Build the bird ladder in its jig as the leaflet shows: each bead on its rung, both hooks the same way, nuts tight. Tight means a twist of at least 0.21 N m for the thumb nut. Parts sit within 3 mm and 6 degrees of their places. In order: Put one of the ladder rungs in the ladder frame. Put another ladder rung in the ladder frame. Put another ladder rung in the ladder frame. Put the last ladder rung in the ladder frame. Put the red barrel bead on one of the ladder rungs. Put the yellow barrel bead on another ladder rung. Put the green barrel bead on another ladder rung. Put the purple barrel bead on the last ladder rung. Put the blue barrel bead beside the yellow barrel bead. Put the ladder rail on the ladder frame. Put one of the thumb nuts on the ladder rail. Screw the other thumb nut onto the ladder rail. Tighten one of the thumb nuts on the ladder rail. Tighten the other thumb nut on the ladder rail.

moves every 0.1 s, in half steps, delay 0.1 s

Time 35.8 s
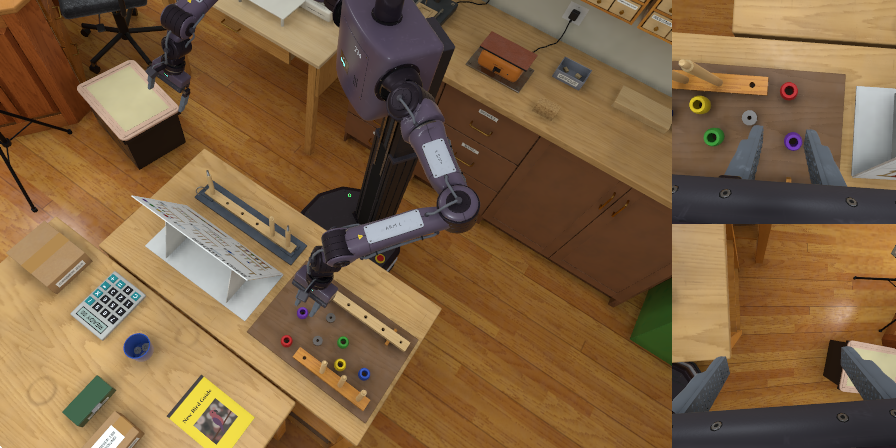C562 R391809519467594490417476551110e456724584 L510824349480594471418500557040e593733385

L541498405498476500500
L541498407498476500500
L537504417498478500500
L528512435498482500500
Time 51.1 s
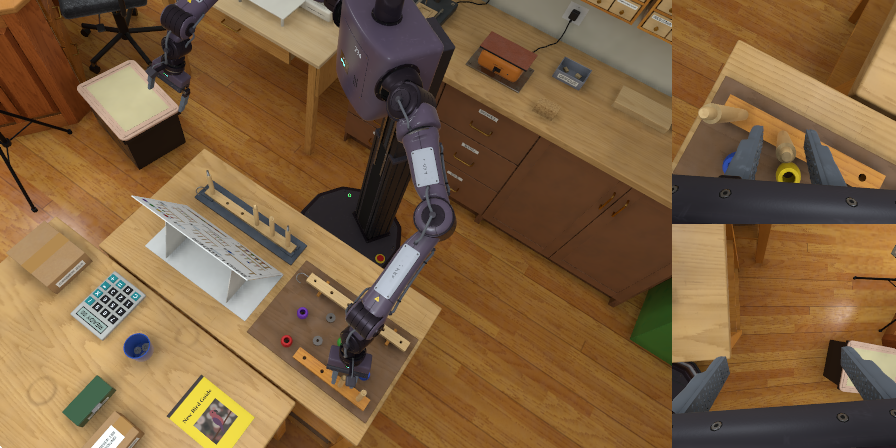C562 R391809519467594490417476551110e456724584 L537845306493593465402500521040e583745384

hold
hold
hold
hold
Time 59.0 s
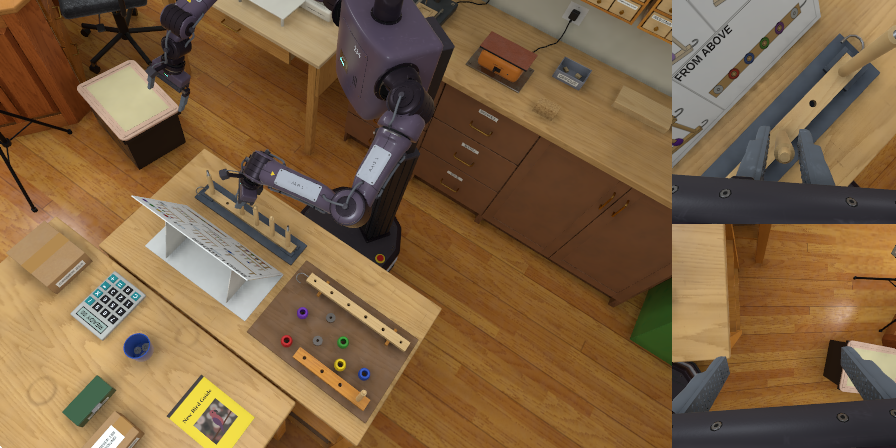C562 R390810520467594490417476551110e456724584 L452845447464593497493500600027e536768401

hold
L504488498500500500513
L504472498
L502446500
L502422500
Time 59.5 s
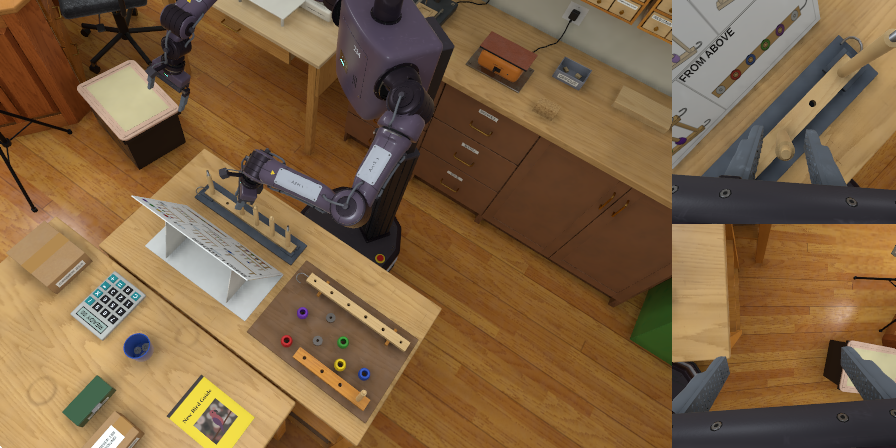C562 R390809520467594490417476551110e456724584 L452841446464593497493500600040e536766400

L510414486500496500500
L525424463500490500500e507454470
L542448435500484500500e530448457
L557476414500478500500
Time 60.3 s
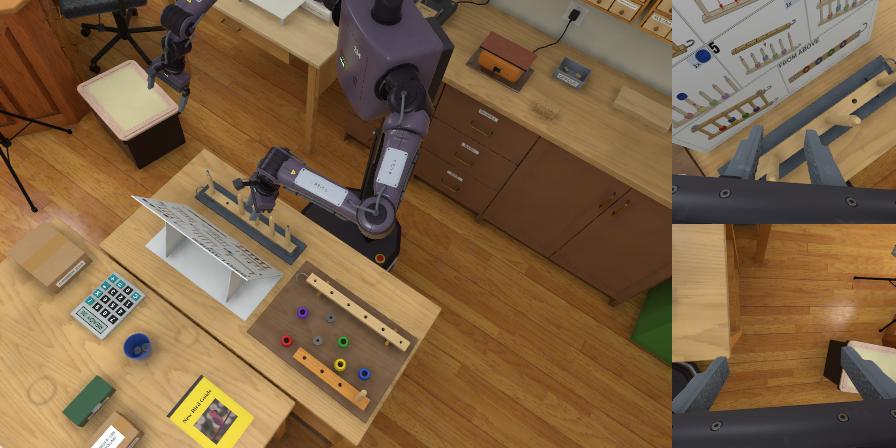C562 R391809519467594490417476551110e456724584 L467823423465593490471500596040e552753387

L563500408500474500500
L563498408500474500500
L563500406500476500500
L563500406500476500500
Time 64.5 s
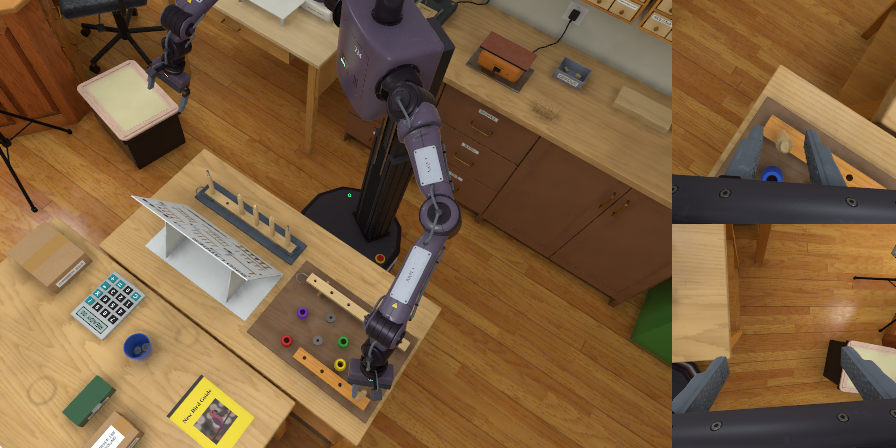C562 R391809519467594490417476551110e456724584 L550841297495593463401500513040e584744384

L502520504
L502508504
hold
hold
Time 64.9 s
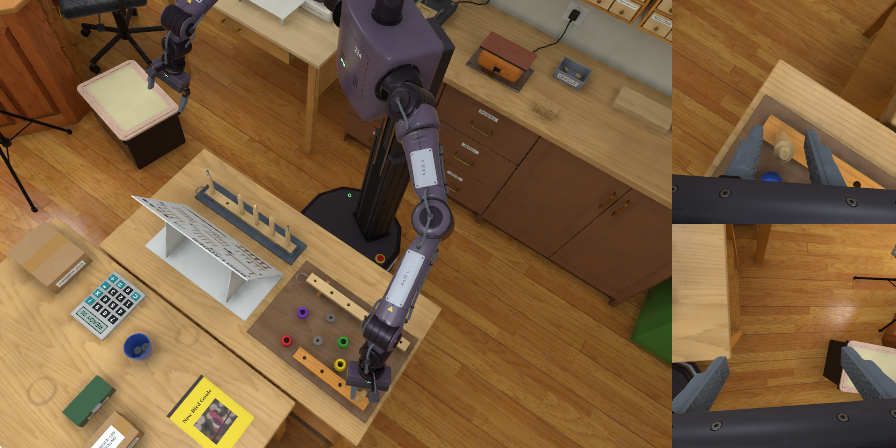C562 R391809519467594490417476551110e456724584 L550845297495593463401500512040e582746384

L502496504500500500460
hold
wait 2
L502496504
hold
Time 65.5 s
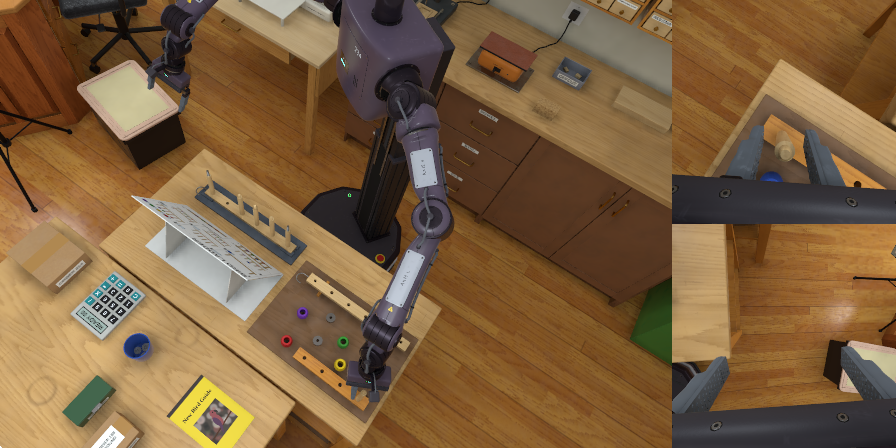C562 R391809519467594490417476551110e456724584 L550845297495593463401500512032e582746384

hold
hold
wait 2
L502482504
L502464504
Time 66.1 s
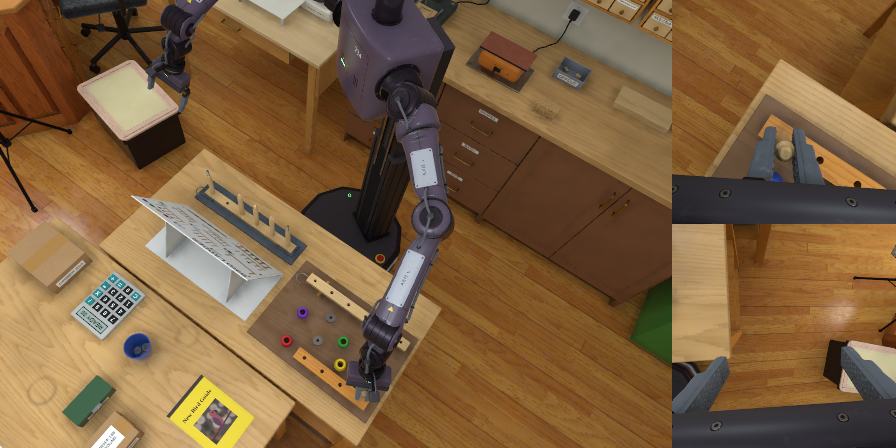C562 R391809519467594490417476551110e456724584 L550845297495593463401500513015e583745384

L502442504
L500428512
L491426536500508500500
L480436563500514500500
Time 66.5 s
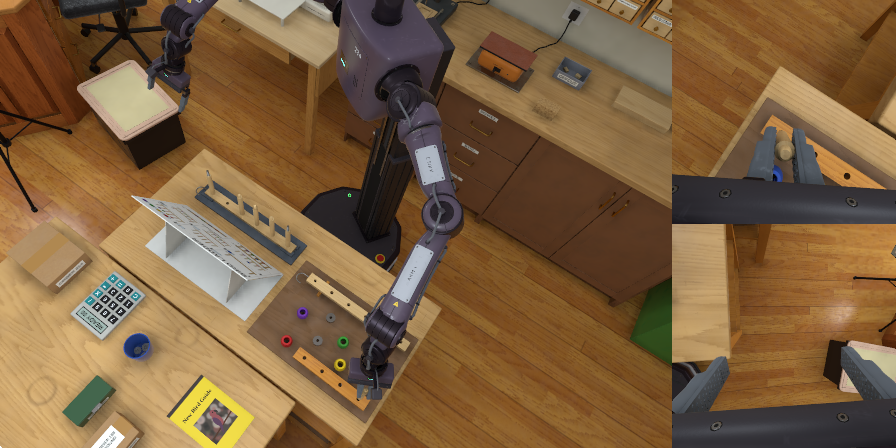C562 R391809519467594490417476551110e456724584 L549832299495593463401500513015e591736384

L471462587500520500500
L466488603500522500500
L462500607502524500500e532470513
L462502607502524500500
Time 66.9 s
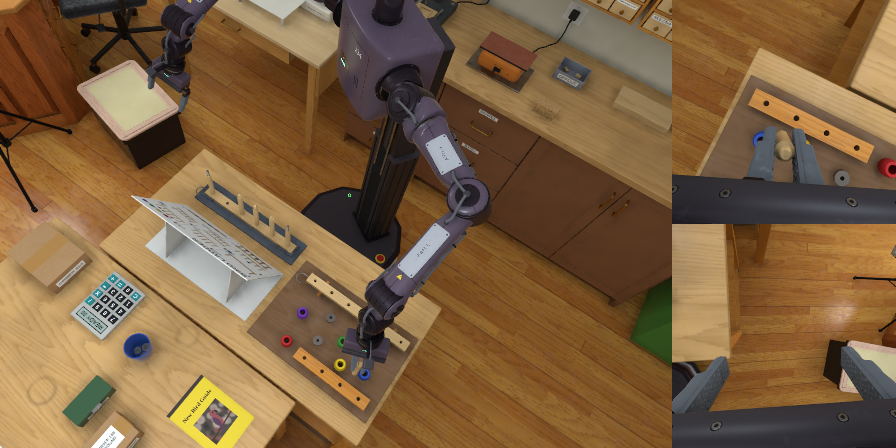C562 R391809519467594490417476551110e456724584 L544826315491592463403501526015e599726387

L462500605500524502500
L466500607500524500500
L466500607502524500500
L464500607502524500500
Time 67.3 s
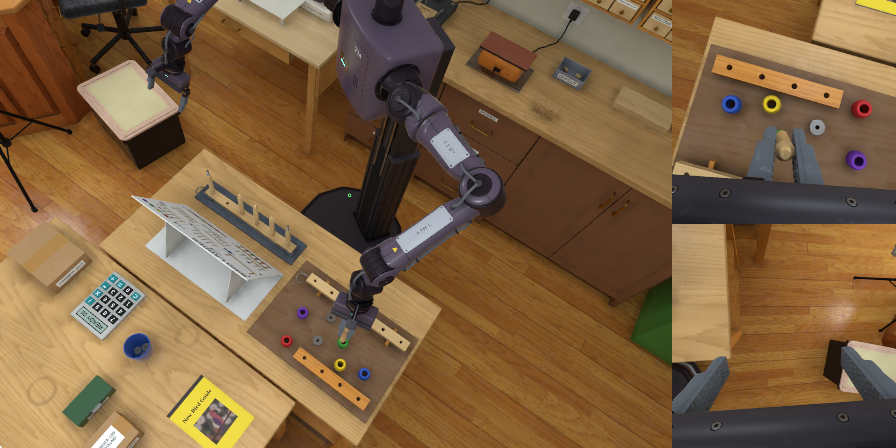C562 R391809519467594490417476551110e456724584 L534826341483593466411500545015e605720390

L464500607500524500500
L462500607500524500500
L464500607500524500500
L464500605500524500500
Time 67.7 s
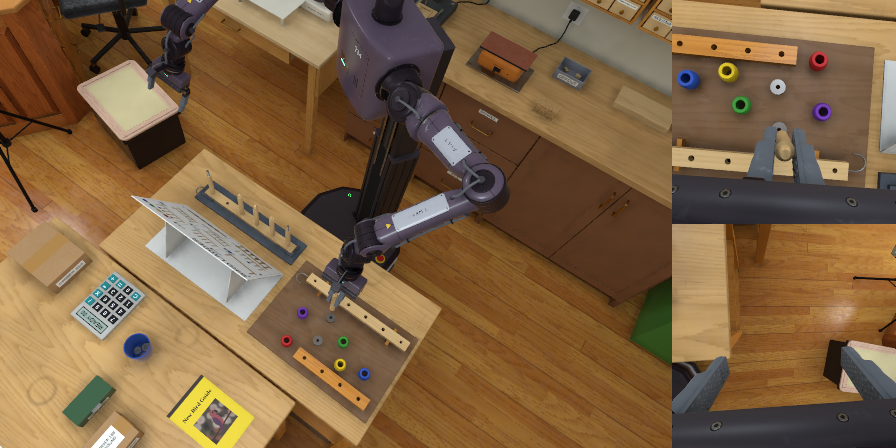C562 R391809519467594490417476551110e456724584 L526826364478593470421501561015e604719390

L464500605500524502500
L464500607502524500500
L466500607502524500500
L466500607500524500500
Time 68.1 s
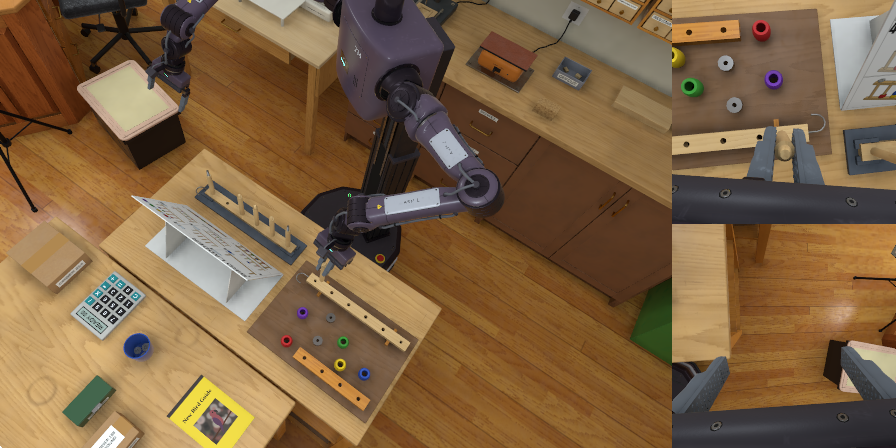C562 R391809519467594490417476551110e456724584 L518827387472593475433500574015e601724388

L464502607500524500500
L464502605500524500500
L462500605500524500500e437568484
L460500605500524500500
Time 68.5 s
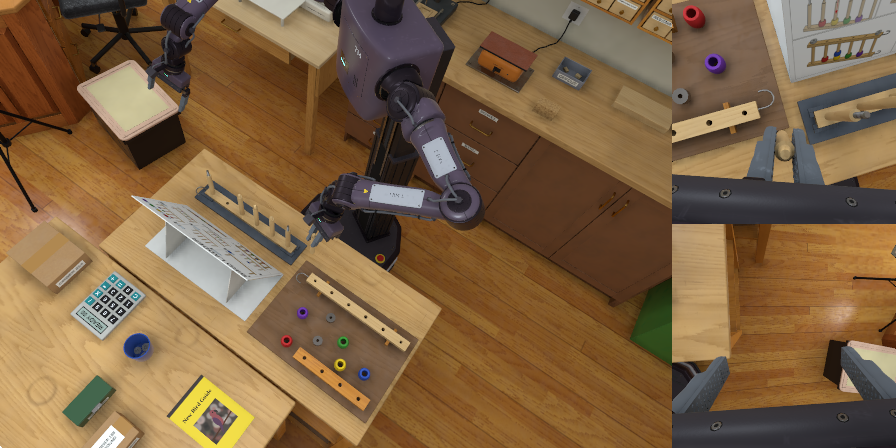C562 R391809519467594490417476551110e456724584 L511827407469593480446500584015e594733385

L449500598500524500500
L439502592500524500500
L427500580500524500500
L417500571500526500500
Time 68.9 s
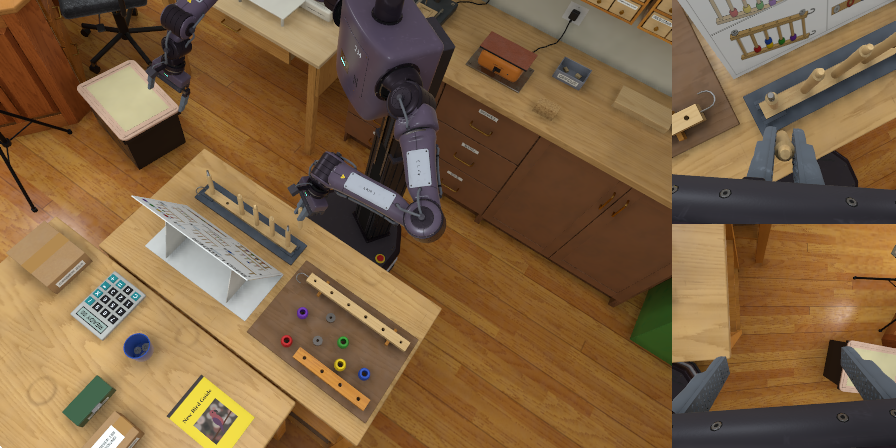C562 R390809519467594490417476551110e456724584 L497828431465593487465500594015e569754385

L414500567500526500500
L414500567500524500500e397524528
L414500565500524502500e399504531
L414500563500524502500e409504537
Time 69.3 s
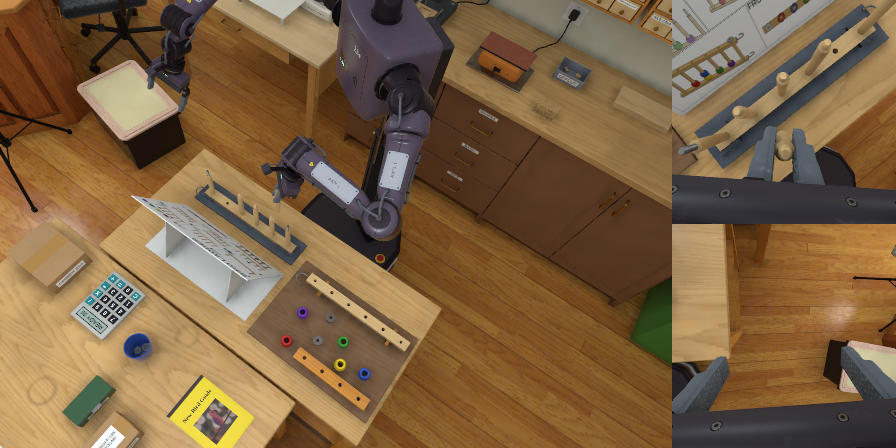C562 R390810520467594490417476551110e456724584 L480828444464593493481500598015e552760390

L414502563502524500500
L414504557502522500500
L415510537500516502500
L419518515500508502500
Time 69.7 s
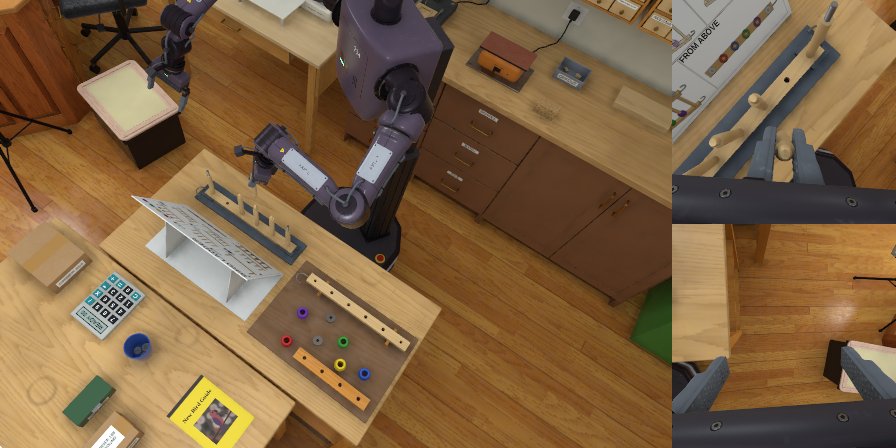C562 R390809520467594490417476551110e456724584 L460829457463593500499500600015e533762400

L432524496
L443524484500498502500
L457522482500496502500
L468520487
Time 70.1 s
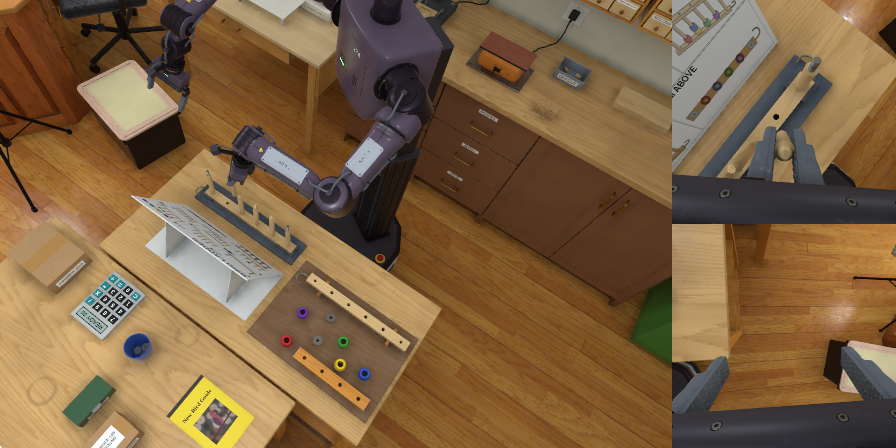C562 R390810520467594490417476551110e456724584 L443835458463593501502500600015e524762407

L482522491
L494522494500498500500
L500514496
hold
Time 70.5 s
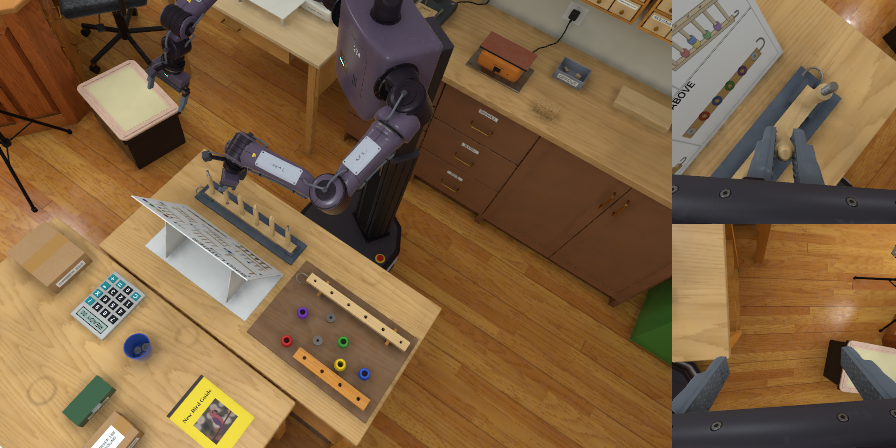C562 R390809520467594490417476551110e456724584 L439840457463593500501500600015e523763409

hold
hold
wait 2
L506500496
hold
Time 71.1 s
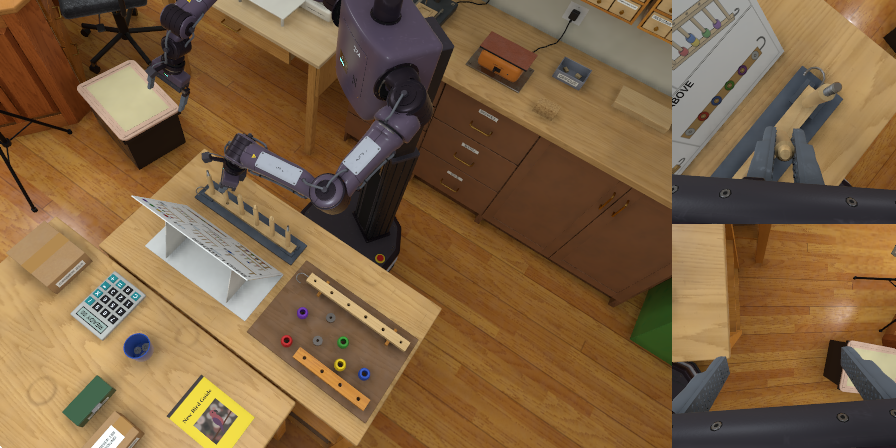C562 R390809520467594490417476551110e456724584 L439840456463593500501500600015e523763409

L504498496
hold
hold
hold
L502502500
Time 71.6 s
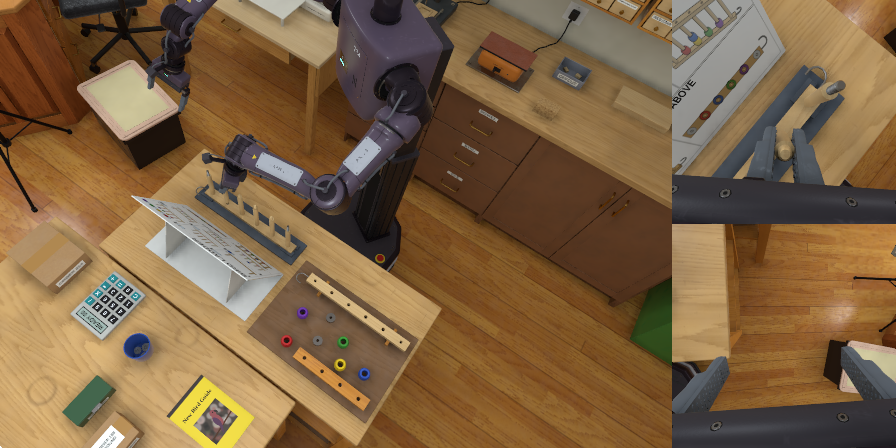C562 R390809520467594490417476551110e456724584 L439840456463593500501500600015e523763409

L502506500
L504510500
L504512500
L504512500
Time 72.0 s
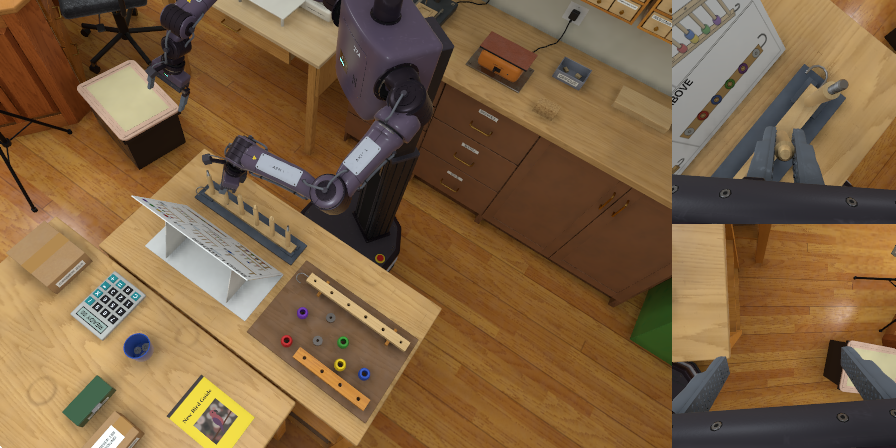C562 R390810520467594490417476551110e456724584 L439842456463593500501500600015e523764409

L504510500
L504510500
L502510498
hold
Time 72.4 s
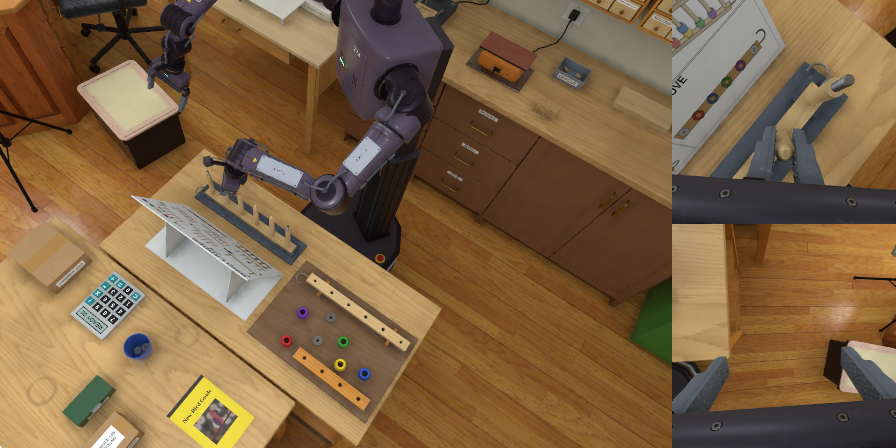C562 R390809520467594490417476551110e456724584 L439844456463593500501500600015e524765409

hold
L504500500500500502512
hold
hold
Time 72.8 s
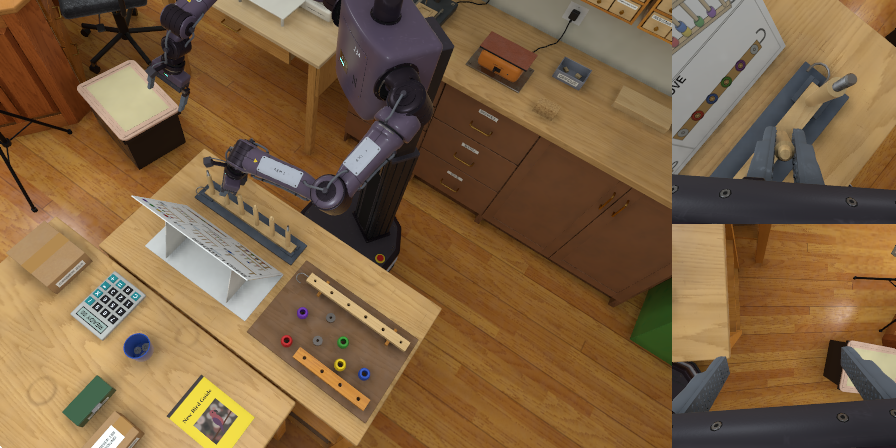C562 R390809520467594490417476551110e456724584 L439845456462593500501500600019e524765409

hold
L502494498500500500513
L502480498
L502460500
